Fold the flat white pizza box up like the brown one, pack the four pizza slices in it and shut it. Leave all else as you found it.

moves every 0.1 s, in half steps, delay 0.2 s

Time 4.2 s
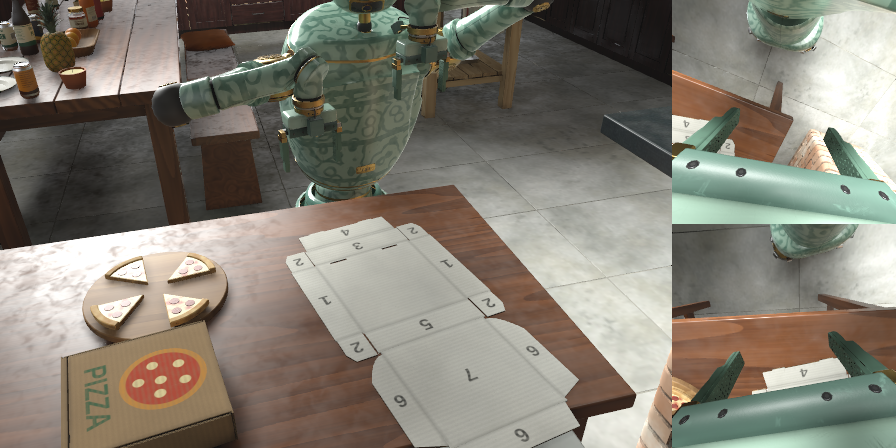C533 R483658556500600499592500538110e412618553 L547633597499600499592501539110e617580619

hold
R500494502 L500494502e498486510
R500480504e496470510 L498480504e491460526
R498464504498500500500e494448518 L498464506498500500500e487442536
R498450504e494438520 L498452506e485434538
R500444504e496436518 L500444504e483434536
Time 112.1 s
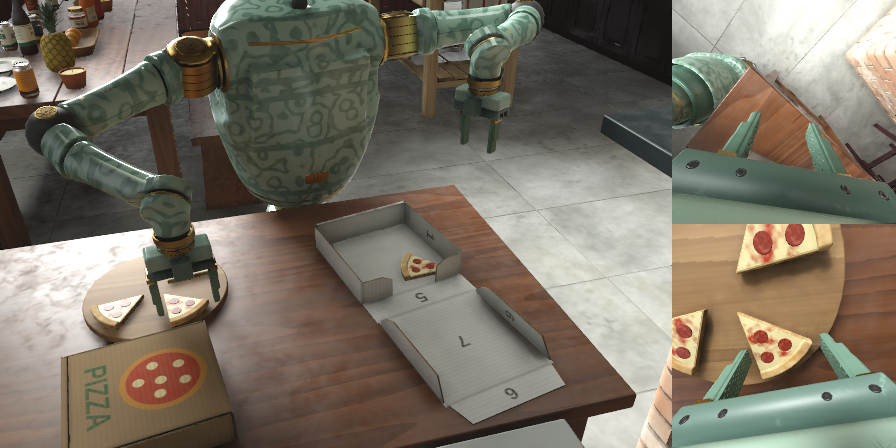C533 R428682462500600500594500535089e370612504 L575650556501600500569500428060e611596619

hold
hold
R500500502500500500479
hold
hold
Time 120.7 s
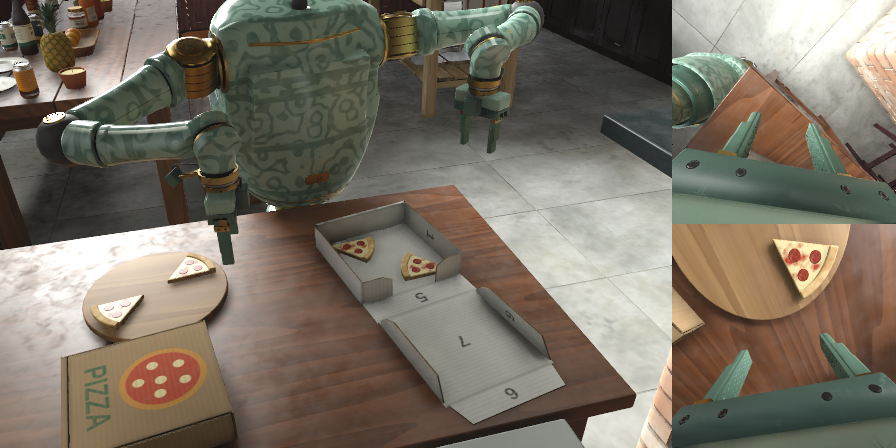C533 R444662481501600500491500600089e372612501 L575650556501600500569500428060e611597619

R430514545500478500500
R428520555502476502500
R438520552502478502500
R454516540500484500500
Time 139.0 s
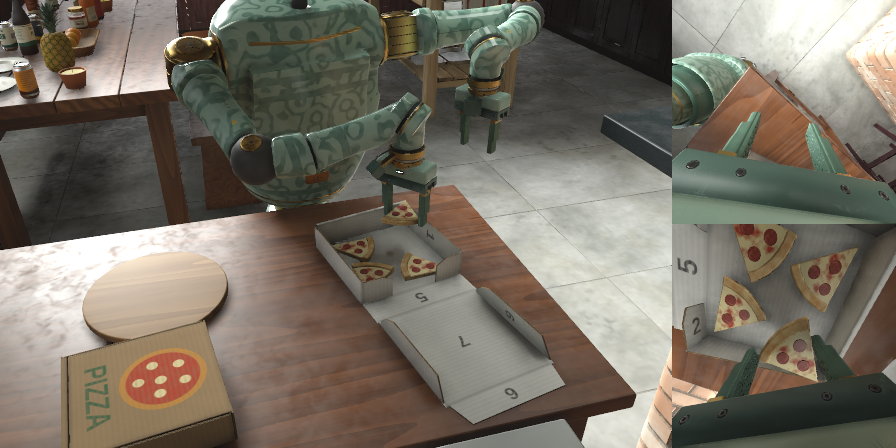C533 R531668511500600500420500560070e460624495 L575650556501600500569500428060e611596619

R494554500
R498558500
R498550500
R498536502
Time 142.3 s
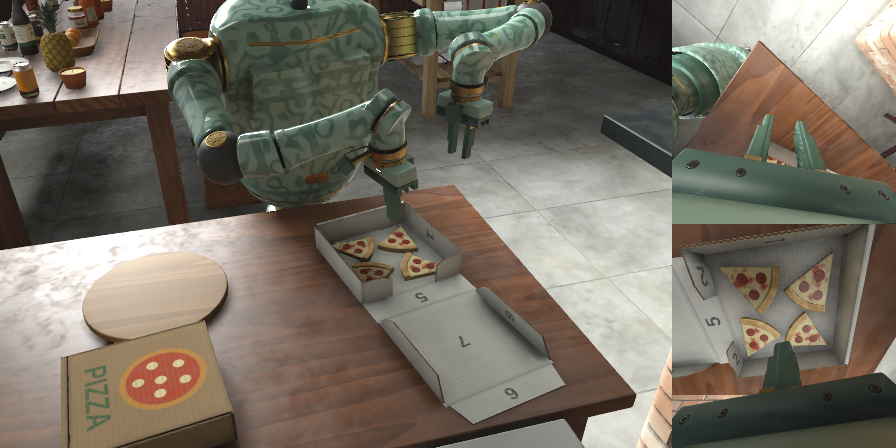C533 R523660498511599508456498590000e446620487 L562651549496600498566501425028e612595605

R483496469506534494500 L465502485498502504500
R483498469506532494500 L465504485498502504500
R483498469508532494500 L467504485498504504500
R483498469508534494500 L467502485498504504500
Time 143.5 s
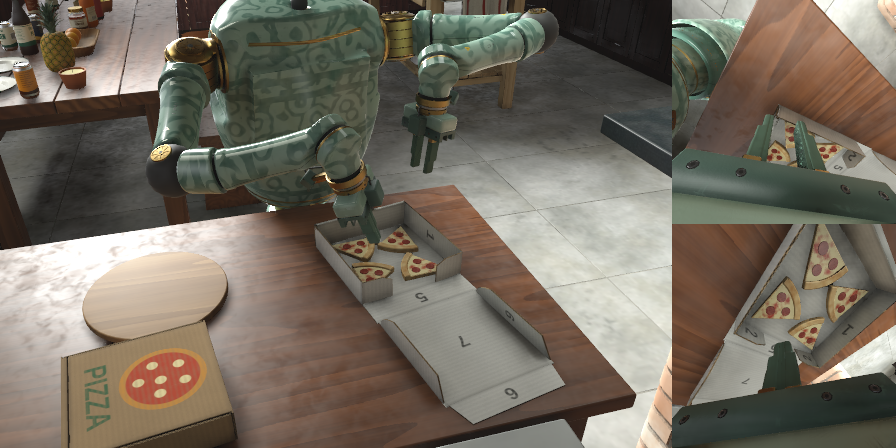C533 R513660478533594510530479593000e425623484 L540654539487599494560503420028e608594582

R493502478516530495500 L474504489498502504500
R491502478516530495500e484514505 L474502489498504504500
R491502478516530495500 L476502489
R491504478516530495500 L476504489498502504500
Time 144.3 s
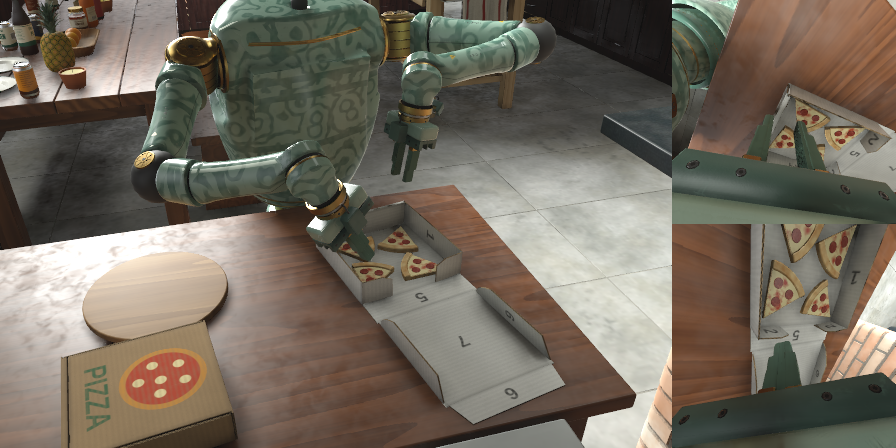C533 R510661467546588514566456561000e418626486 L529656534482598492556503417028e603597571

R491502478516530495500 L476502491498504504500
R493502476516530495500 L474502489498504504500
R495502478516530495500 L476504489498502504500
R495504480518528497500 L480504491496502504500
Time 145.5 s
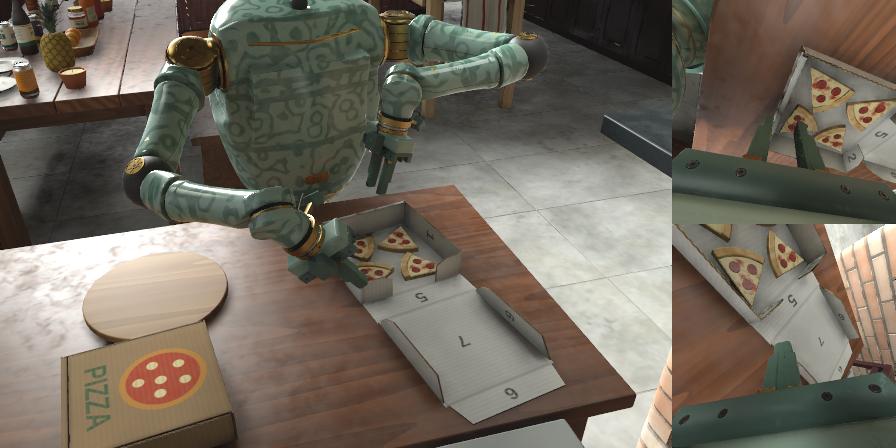C533 R507666453565574517576438481000e413630488 L515659527474596488550503413028e597602561

R499506484522524495500 L482504493498504504500
R499506482522526497500 L482504493498504504500
R499506482524526497500 L482504491498502504500
R499506484524526495500 L484504493496502502500
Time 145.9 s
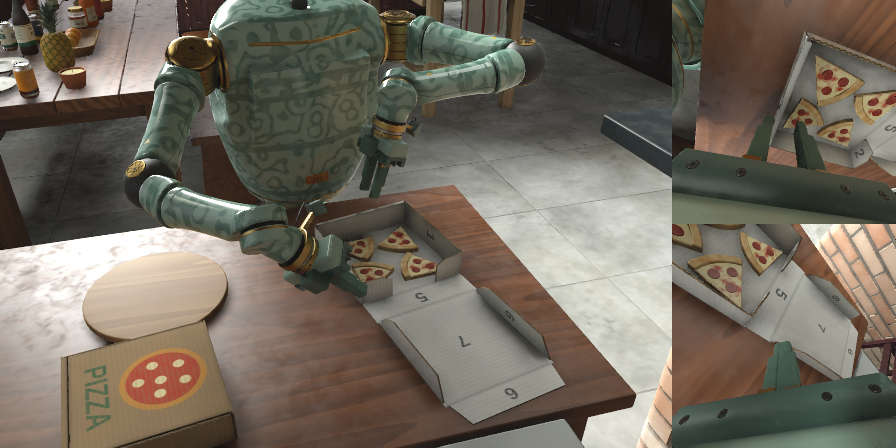C533 R507667449570570517569441459000e413631488 L512660526471595488548503412028e595604558

R501508484524524495500 L484504493496502502500
R501510484524524497500 L486504495498502504500
R502510488526522497500 L488504496498504504500
R504510490526520497500 L488504496496504504500
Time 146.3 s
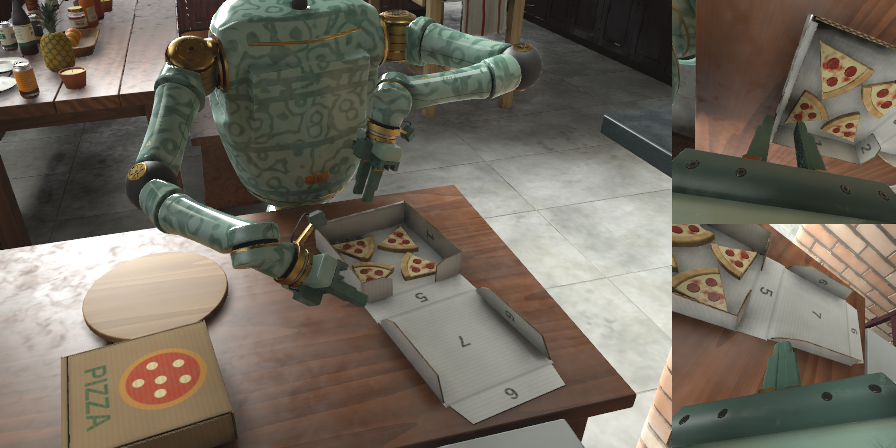C533 R507670445575564516556451433000e414633489 L508661524468594486546503411028e593606557

R506510488526520495500 L488506496
R504510488528522495500 L490506498498502502500
R504512490528520497500 L490504498498504504500
R506512490528520497500 L490504498498504504500
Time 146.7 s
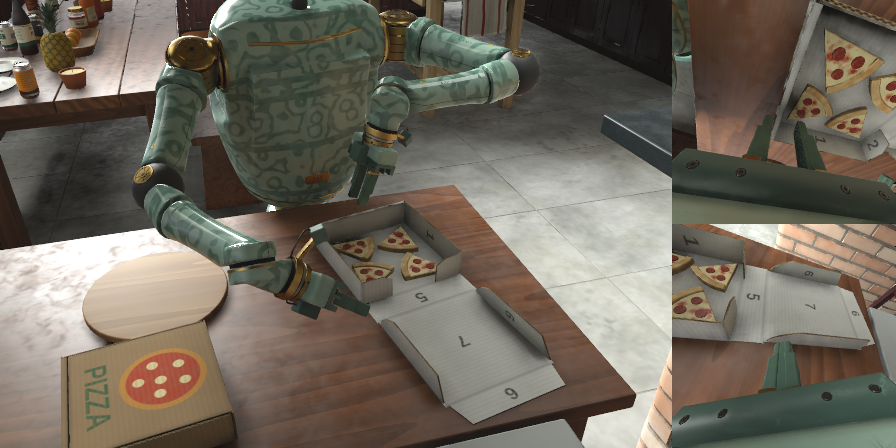C533 R508672443580558516544463418000e417635489 L506663523467593485544502410028e592609556

R506512490528520495500 L492504498496502504500
R504512490528520495500 L490504496496502504500
R504510488528520497500 L490504496
R504510488528520497500 L490504498498502502500
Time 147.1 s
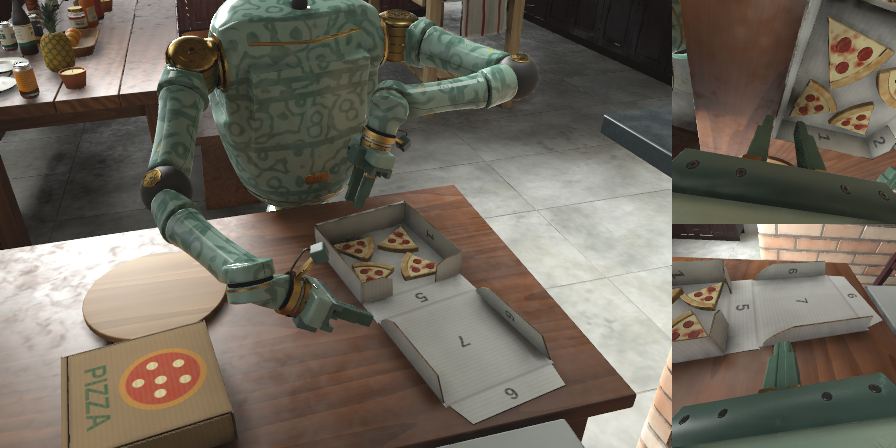C533 R509675440584552516527485405000e420636490 L503664522463592484542501409028e592611556

R504508490522516497500 L492504498498502502500
R502506492516512497500 L494502498498502502500
R502504496510508498500 L496500500498502502500
hold
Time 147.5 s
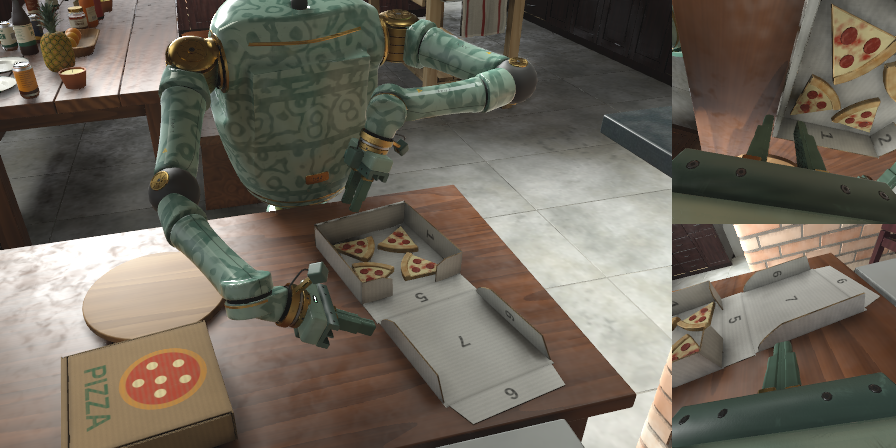C533 R510677438587548514517499401000e423637490 L502665521462591483541500409028e591613555

hold
hold
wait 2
R504506504 L496520508
R508514506 L494542512
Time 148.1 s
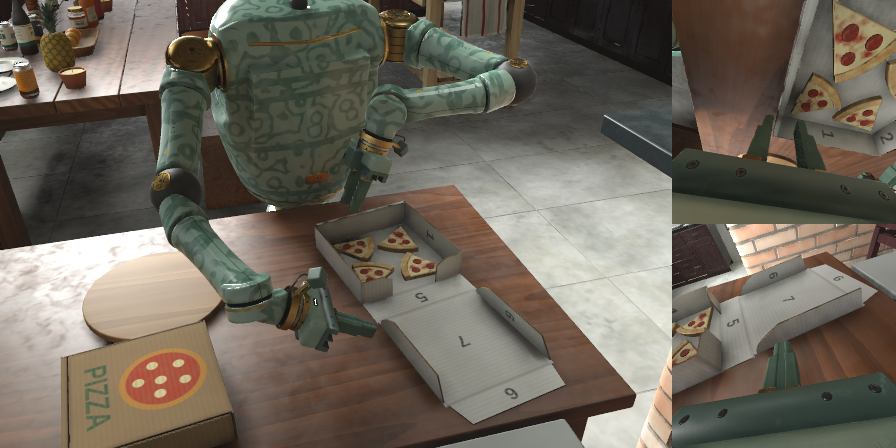C533 R510678438587547514515500401000e423638490 L502665521461591483540500409028e591613555

R510514506 L496554510
R508510504 L498554506
R506508504 L498550504
R506506504 L500542504
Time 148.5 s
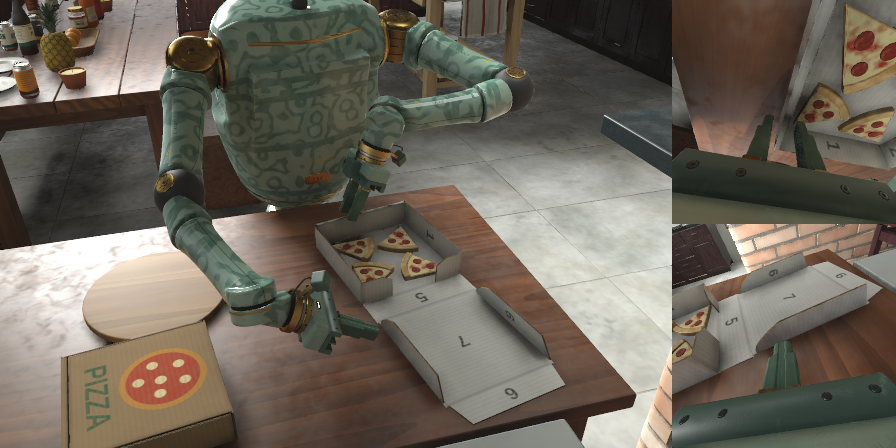C533 R512681439587547514515500401000e425639491 L501676522461591483541500409028e590621557

L500524502
hold
hold
R500500500
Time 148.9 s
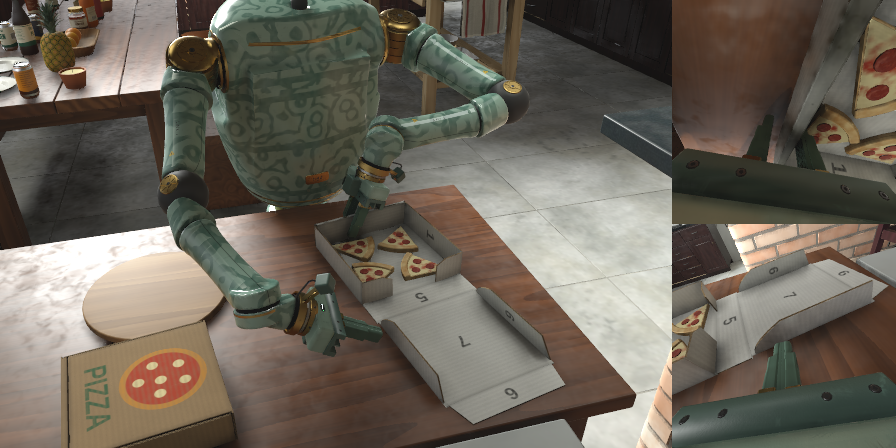C533 R513682439587547514516500401000e426639491 L501682523461591483541500409028e589625558

hold
hold
L500500502500500500472
hold
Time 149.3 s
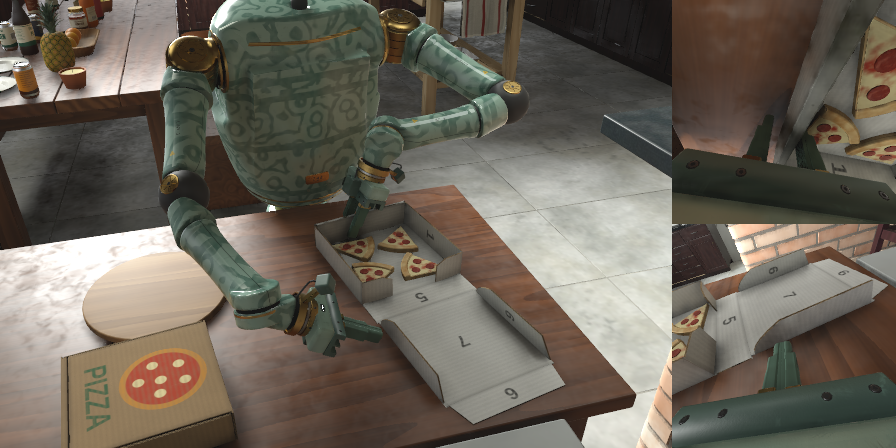C533 R513682439587547514515500401000e427639491 L501682523461591483541500409028e589625558

hold
hold
hold
hold
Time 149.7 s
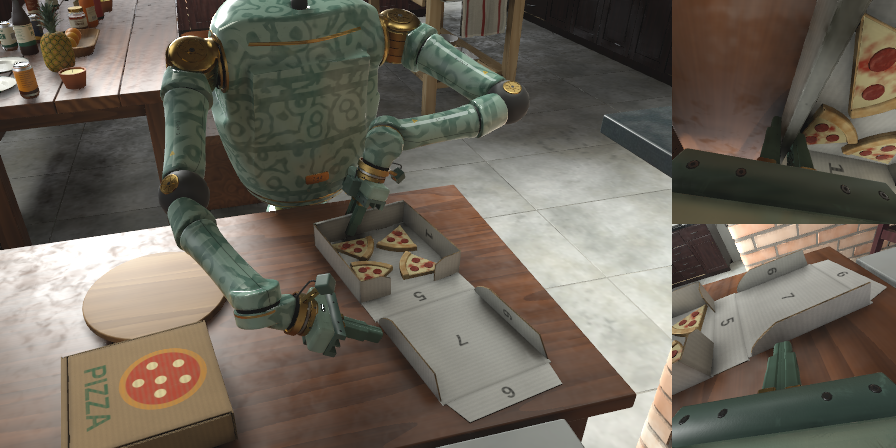C533 R513682439587547514515500401000e427639491 L501682523462591483541500409009e589625558

L500500500500500500500
L500500502494500498500
L498502504488500494500
L498502504484500493500
L498502504482502491500
L498504504482502491500
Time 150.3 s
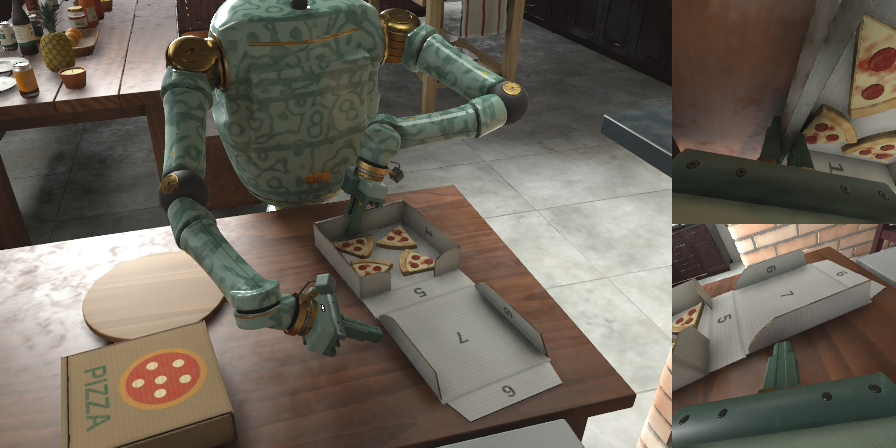C533 R513682439587547514515500401000e427639491 L501682523465590475541490409009e589626558

R504498504500500498500 L498504504486500493500
R528498513500500492500 L498504504492500496500
R551500522500500488500
R557502526501500486500 L500504502500502500500
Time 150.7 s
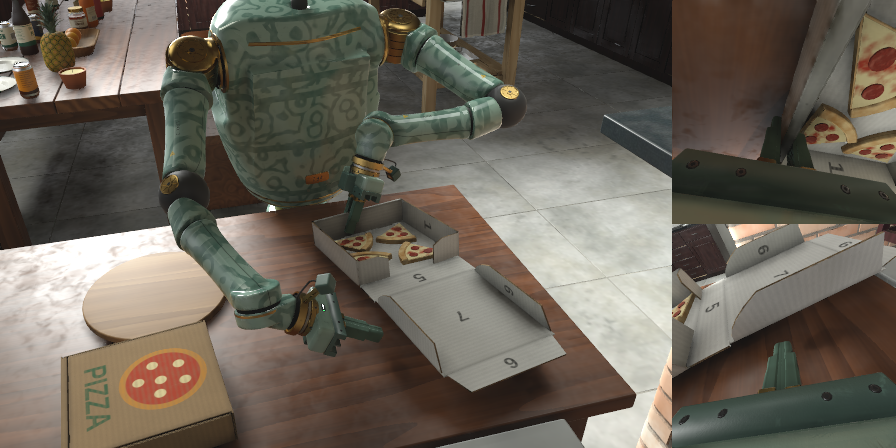C533 R517682441589544514516500401000e428640492 L500682524468589467540481410009e588628558

R549500524502500488500 L500504502502502500500
R529498515502500492500 L500506502506500502500
R510496506 L500506500512500504500
R500496506 L500508500516500507500
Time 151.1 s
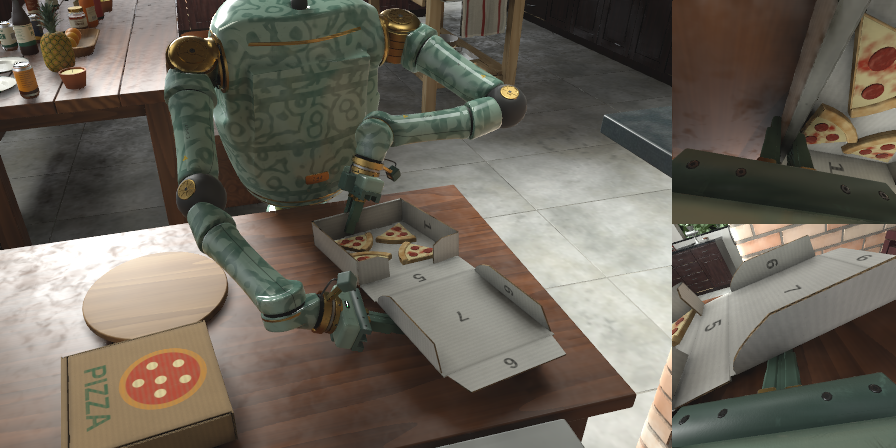C533 R526682445592537515516500401000e434643494 L500682524467590471540485410009e588627558

R498494506 L500508500516500507500
R496490508 L500510500516500507500
R493484514 L500510498516500507500
R489472526 L502512496
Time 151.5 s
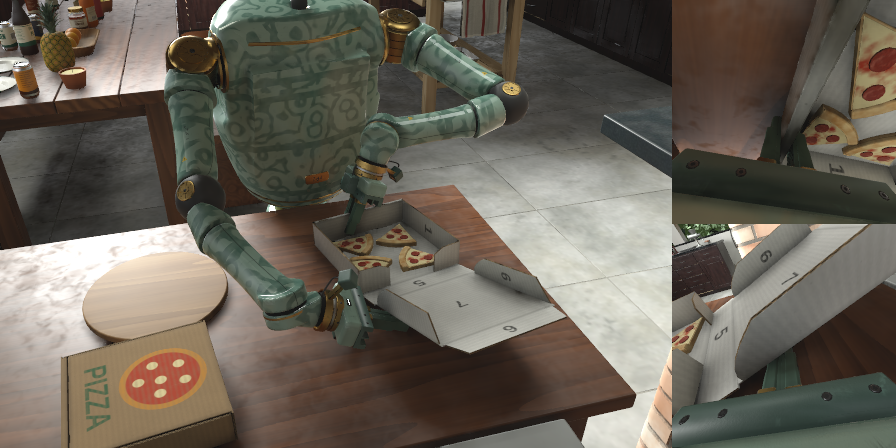C533 R525681447592537515516500401000e432644495 L501682523462591480541497409009e589625558

R487458534 L502512494506500502500
R487448532e440486492 L507510486
R491436522 L511508476500500500500
R496426512 L511506474
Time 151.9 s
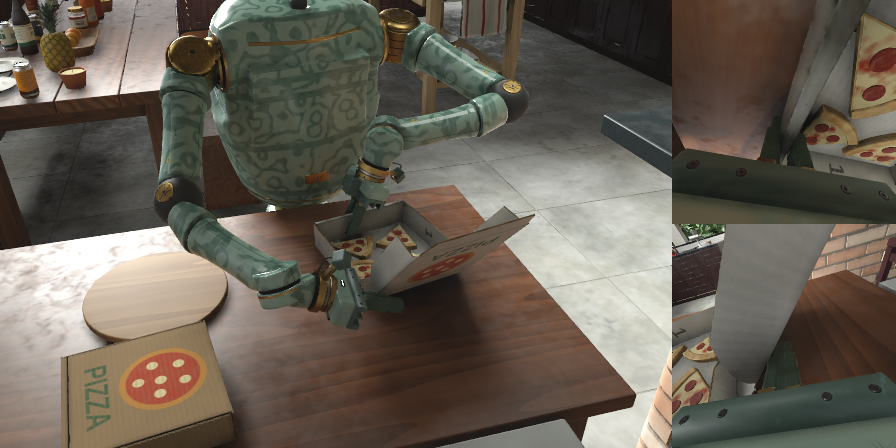C533 R523673452592537514515500401000e419643494 L501682522461591483541501409009e590625558

R498422508500498500500 L511504476
R498420506 L509504478
R498422504 L509504480
R500432502 L507504484
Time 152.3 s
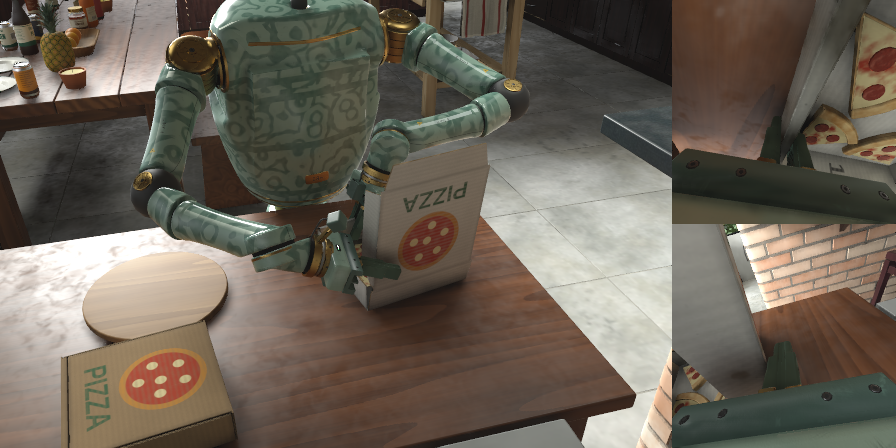C533 R522656454592537514516500401000e413636490 L503682518461590483541501409009e590624558

R502448496 L507504486
R511474474
R522496451
R526504441
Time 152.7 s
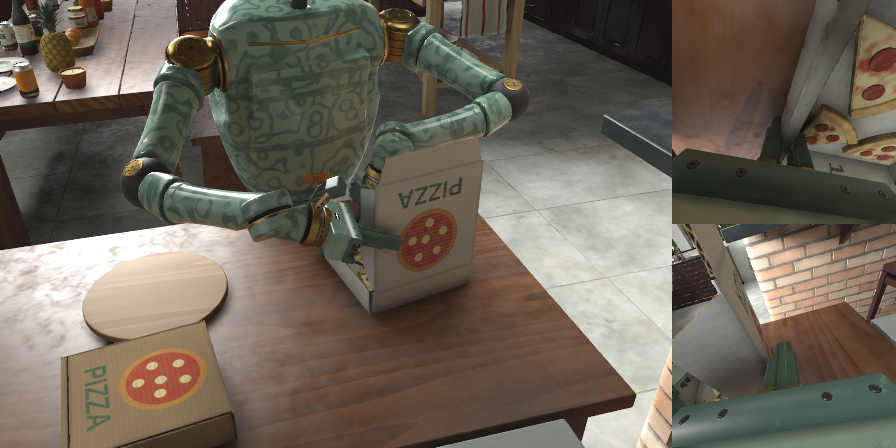C533 R523645450592537515516500401000e414630488 L504682515461591483541501409009e590624558

R524506447
R515504469
hold
hold
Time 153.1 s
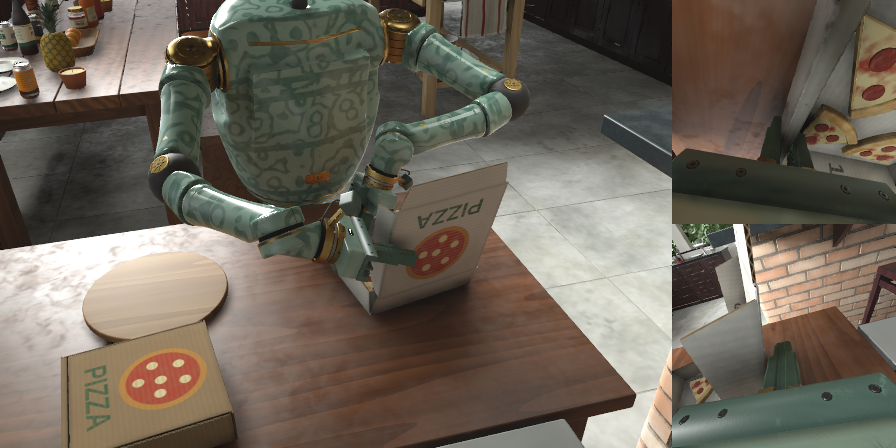C533 R528646442592537515516500401000e427628486 L504682515461591483541501409009e589624557

hold
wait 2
R498502500
hold
hold
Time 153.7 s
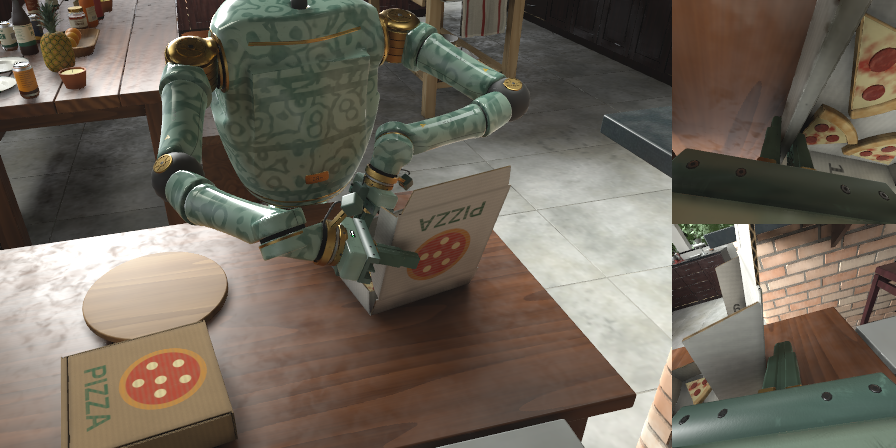C533 R527646442592537515516500401000e427628486 L504682515461591483541501409009e590624557

hold
L500500500
hold
hold
hold
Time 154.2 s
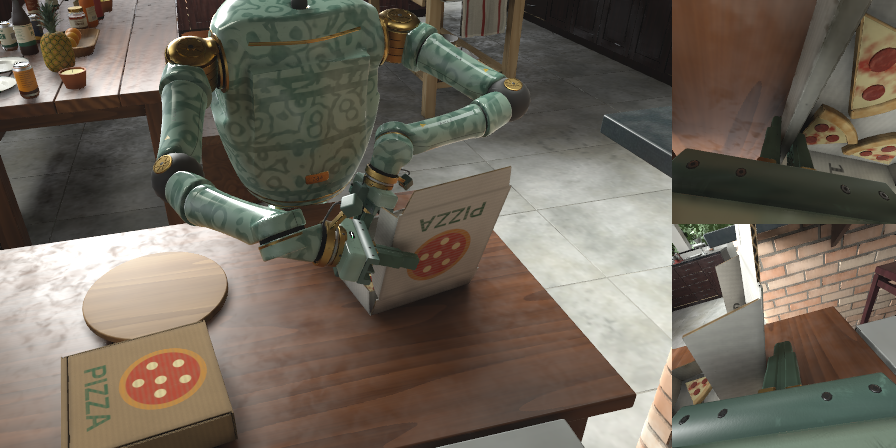C533 R527646441592537515516500401000e427628486 L504682515461591483541500409009e590624557

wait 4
L500498502500500500519
hold
hold
hold
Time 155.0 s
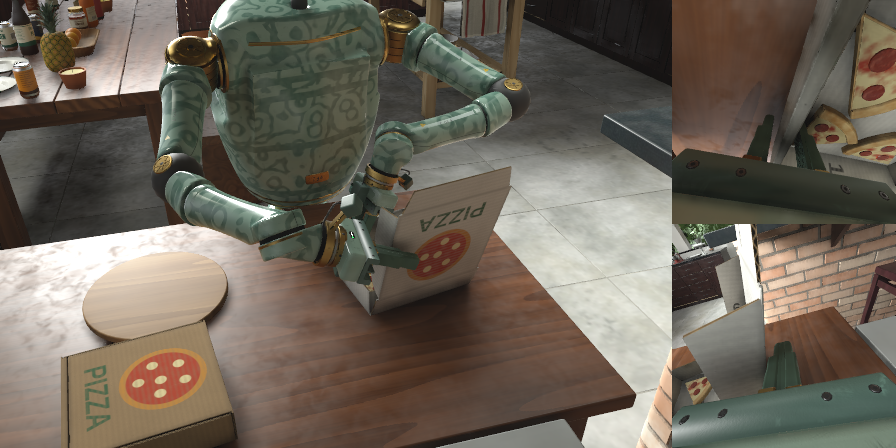C533 R527646441592537515516500401000e427628486 L504682515461591483541500409028e590624558

L500494500
L502468498500500496500
L504442498502500494500
L506424496502500494500
L512416492500500494500
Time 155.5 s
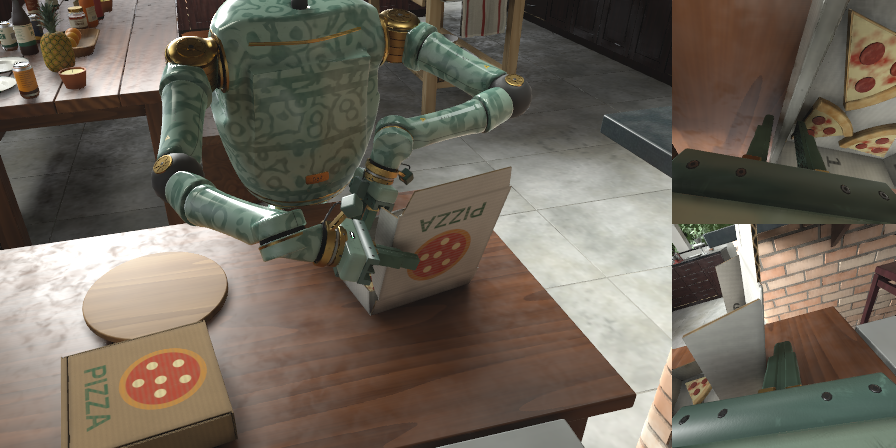C533 R527646441592537515516500401000e427628486 L505675515463592483541500409028e590618556

L521420477498500492500
L532430459494500490500
L538434445492500488500
L544434440490498488500
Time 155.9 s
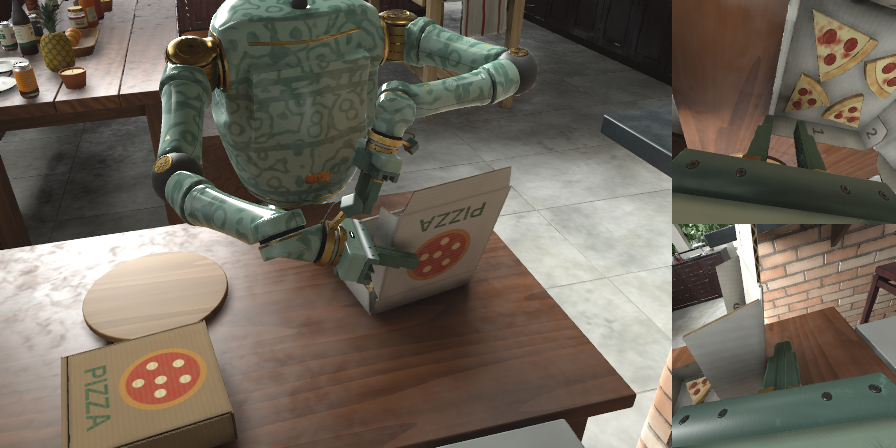C533 R527646441592537515516500401000e427628486 L509658510469593482541496409028e591604554

L544432440488498488500
L544432440488498488500
L544432438489498486500
L544432438489498486500
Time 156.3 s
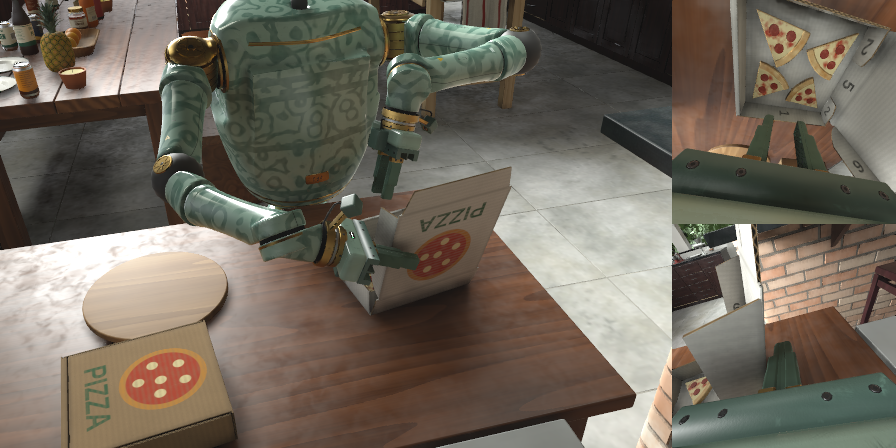C533 R527646441592537515516500401000e427628486 L519643496478594474541485410028e590594553

L544432440488498488500
L546432440488498488500
L546430440488498488500
L544430440488498488500
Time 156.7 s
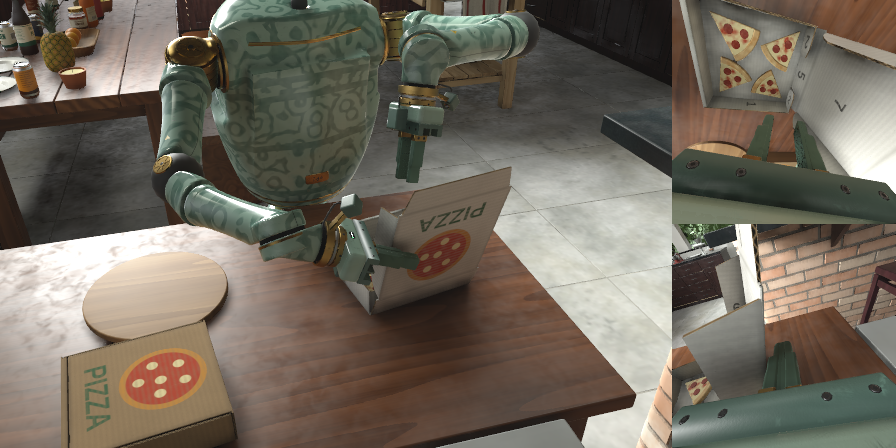C533 R527646441592537515516500401000e427628486 L530628482488593466540473412028e587586552

L544430440487498485500
L542434442487498485500
L536444449490498490500
L527458463492500492500
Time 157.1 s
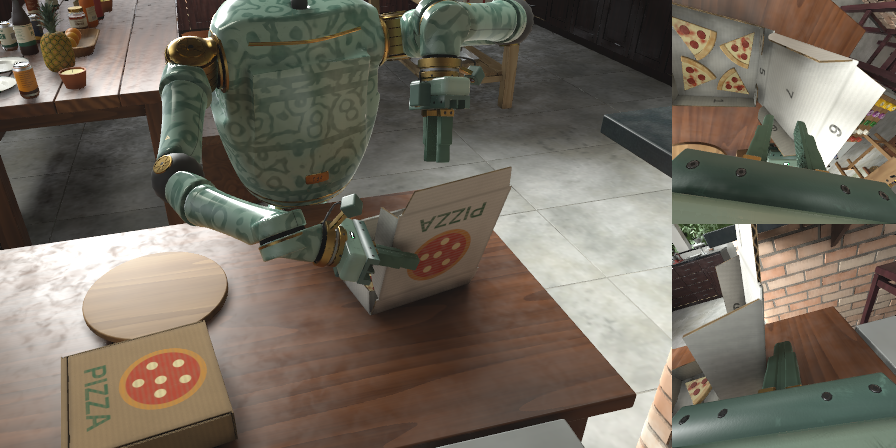C533 R527646441592537515516500401000e427628486 L540611467498590457538461416028e582579549

L515478483
L504494496
hold
hold
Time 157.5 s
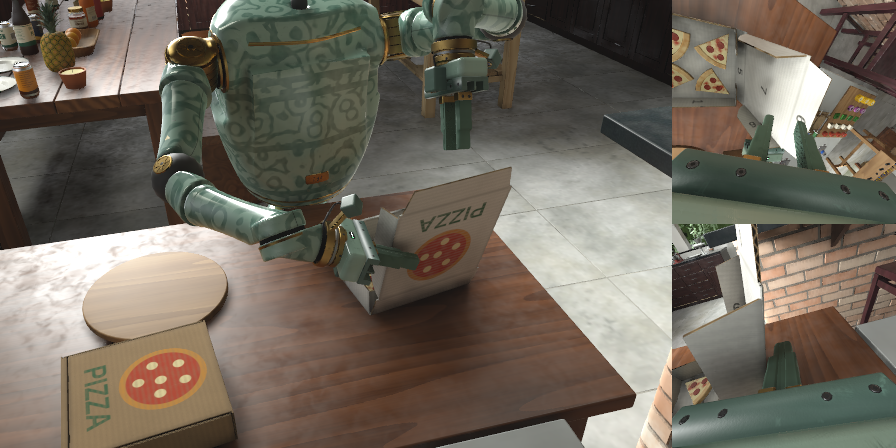C533 R527646441592537515516500401000e427628486 L543607463501589455536458417028e579578548

hold
L500500498500498500540
L509502480500498500540
L515508463500500500540
L517520461498500500525
L515530469
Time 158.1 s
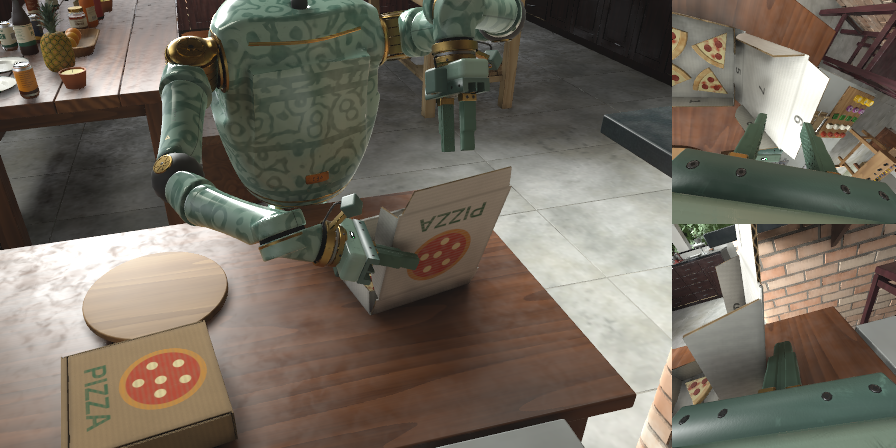C533 R527646441592537515516500401000e427628486 L545608460501590455537458417068e576579545

L511536476
L507538484
L502524494
L502506500
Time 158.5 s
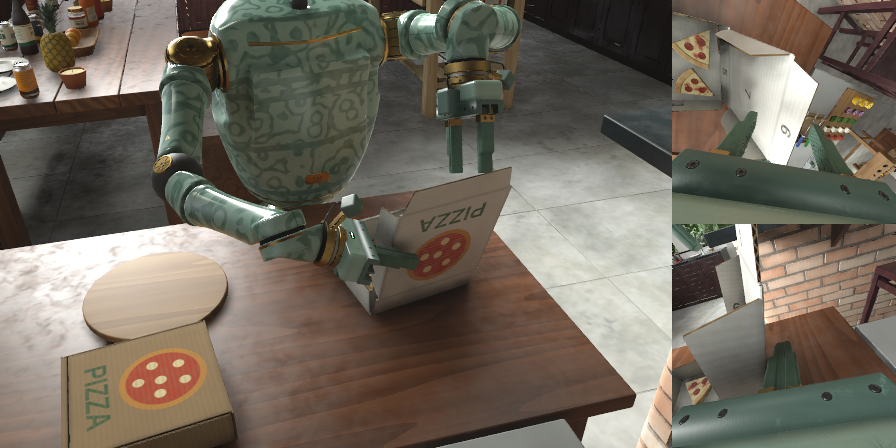C533 R527646441592537515516500401000e427628486 L548616453501589455537458417085e574584543

hold
hold
hold
hold
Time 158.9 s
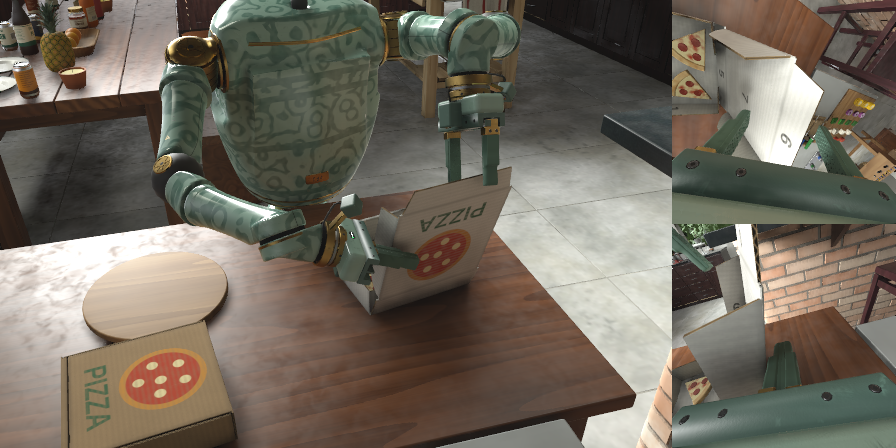C533 R527646441592537515516500401000e427628486 L548617453501589455537458417085e575585543

L498500506500500498460
L496502508500500498460
L498502506500500500460
L498504504500502500460
L498508502492502496474
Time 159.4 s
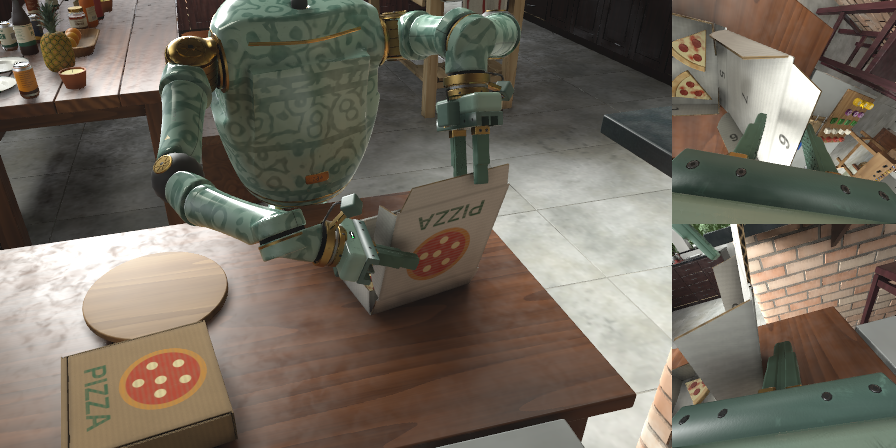C533 R527646442592537515516500401000e427628486 L548617454502589454537457418025e575585543

L500504502480500491500
L500502504474500487500
L498504506471500485500
L498504504469500485500
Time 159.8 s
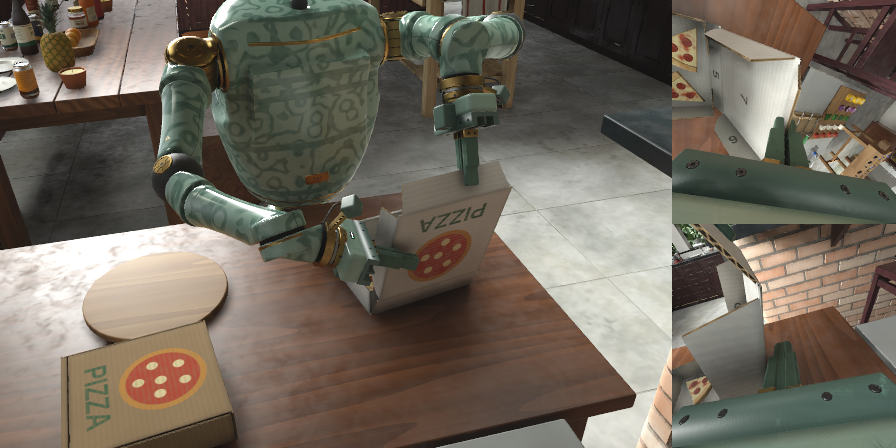C533 R527646441592537515516500401000e427628486 L547618454506582444534445423002e580587546

L498504504469500485500
L498506504469500485500e521512517
L498506504469500485500
L500506504471500485500
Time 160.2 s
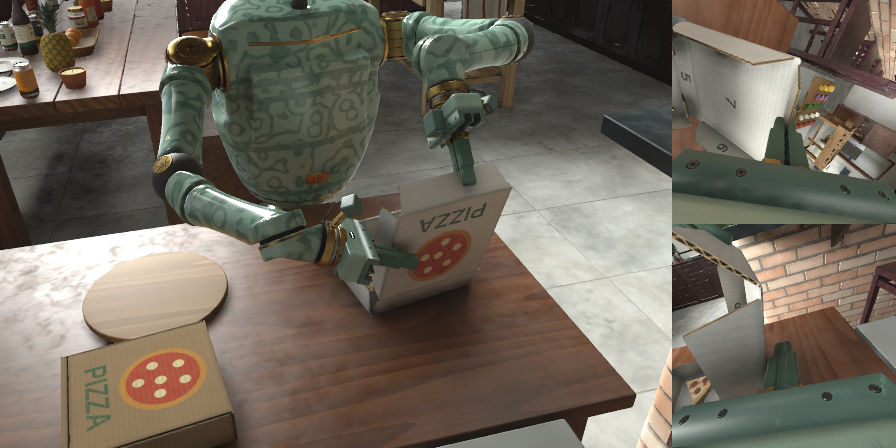C533 R527646441592537515516500401000e427628486 L547619455515562423526422443002e587590551

L500506504471500485500
L500506502471500485500
L498506502471500485500
L498506502471500485500
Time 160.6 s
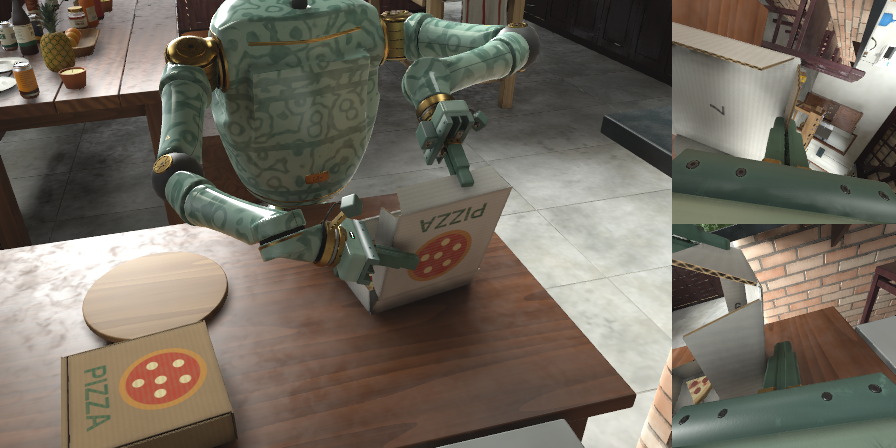C533 R527646441592537515516500401000e427628486 L547620456520539410517408463002e590596553

L498506502471500485500
L500506502471500485500
L500506502471498485500
L500506502471498485500e496532498
